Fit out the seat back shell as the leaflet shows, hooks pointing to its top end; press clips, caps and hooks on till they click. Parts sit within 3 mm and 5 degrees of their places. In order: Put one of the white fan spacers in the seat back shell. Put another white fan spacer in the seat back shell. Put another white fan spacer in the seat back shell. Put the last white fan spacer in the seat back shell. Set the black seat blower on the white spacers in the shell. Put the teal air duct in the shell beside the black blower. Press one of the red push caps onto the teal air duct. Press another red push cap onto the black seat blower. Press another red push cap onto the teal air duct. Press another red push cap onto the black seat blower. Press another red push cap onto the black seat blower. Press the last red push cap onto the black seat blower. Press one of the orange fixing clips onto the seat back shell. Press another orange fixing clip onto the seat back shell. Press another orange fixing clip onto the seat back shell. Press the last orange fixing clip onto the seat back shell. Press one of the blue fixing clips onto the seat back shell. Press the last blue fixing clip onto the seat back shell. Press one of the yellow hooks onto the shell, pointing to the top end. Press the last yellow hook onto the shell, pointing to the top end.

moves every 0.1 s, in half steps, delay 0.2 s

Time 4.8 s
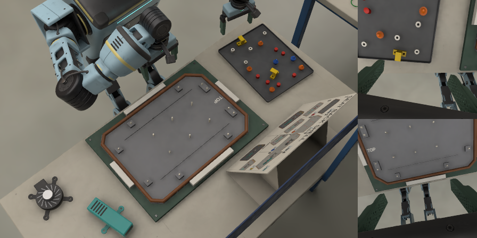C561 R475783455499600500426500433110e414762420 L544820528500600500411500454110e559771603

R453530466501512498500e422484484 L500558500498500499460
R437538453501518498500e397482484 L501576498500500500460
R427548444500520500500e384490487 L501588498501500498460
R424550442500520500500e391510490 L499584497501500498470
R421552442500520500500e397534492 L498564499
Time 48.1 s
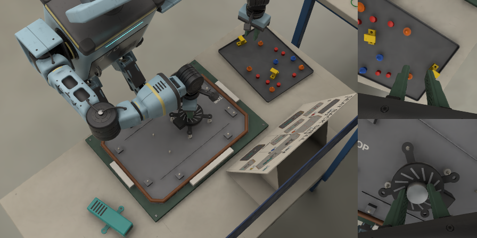C561 R499839445500600501493501400034e432783405 L558825520500600500421500561028e543779595

R500516500
R500516500
R500518500
hold
hold
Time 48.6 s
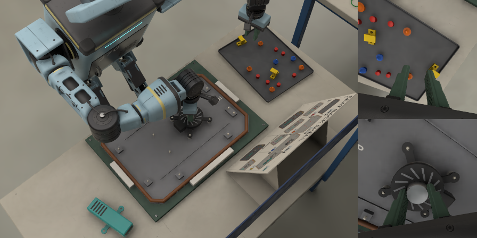C561 R499845445501600501493501400034e432786405 L558825520500600500421500561028e543779595

R500500500
hold
R500500500500500500518
hold
hold
hold
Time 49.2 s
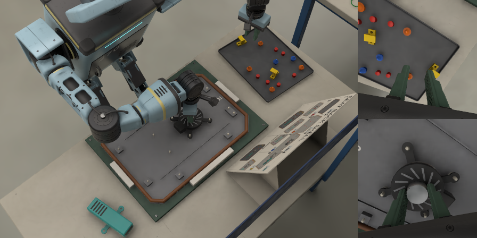C561 R499846445501600501493501400042e432787405 L558825520500600500421500561028e543779595

R500496500
R500478500
R497458498500502500518
R484458480500512500500
R472468462500524500500
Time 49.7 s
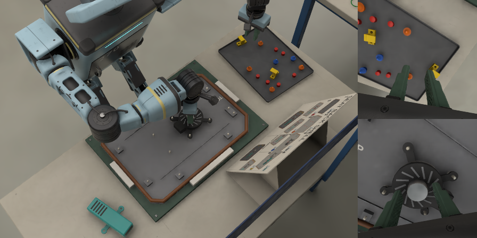C561 R499843445501600501493502400052e432786405 L558825520500600500421500561028e543779595

R462482448500544500500
R457490442500562500500
R455496438500570500500
R455500438501570498500e438492466
R455502438501570498500
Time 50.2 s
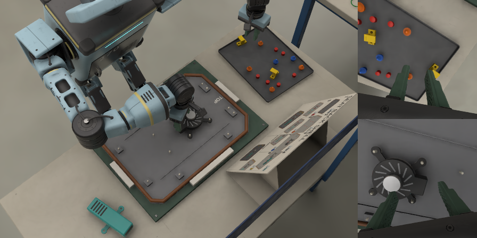C561 R490837433501600501456501410070e422783398 L558825520500600500421500561028e543779595

R455500438500572500500
R453502440502572501500
R453502440500572500500
R455502438500570500500
R455502438500570500500
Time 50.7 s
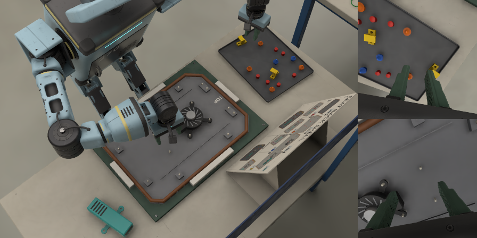C561 R478837417502600501410502456070e406782390 L558825520500600500421500561028e543779595

R455502438502572501500
R455500438500572500500
R455500438500570500500e445494492
R453500440501570498500
R455500438501572498500
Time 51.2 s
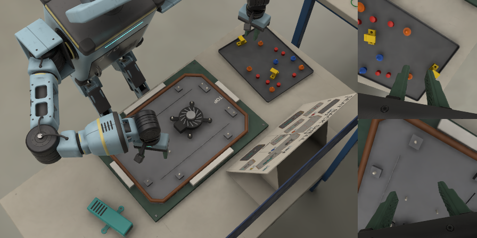C561 R467837401502600500401502515070e390783386 L558825520500600500421500561028e543779595

R455502438500572500500
R455502438502570501500
R455502438502570501500
R453502437500570500500
R452502439500570500500e462496503
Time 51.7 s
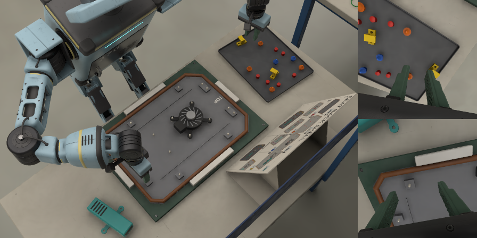C561 R454838383501600500437501577070e376783385 L558825520500600500421500561028e543779595

R453500440500572500500e466494504
R456500439500572500500e469498503
R456504439502570501500e473502504
R455506441502570501500e475502505
R458508443500570500500
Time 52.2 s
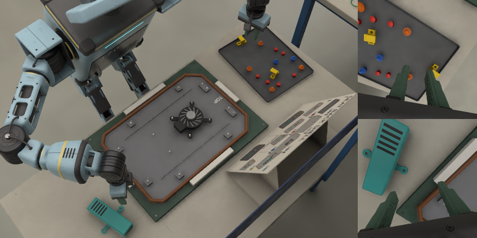C561 R443838368501600499492501600070e366782386 L558825520500600500421500561028e543779595

R460518449500568500500
R467520456500552500500
R475524466500534500500
R486524478500516500500
R493520488
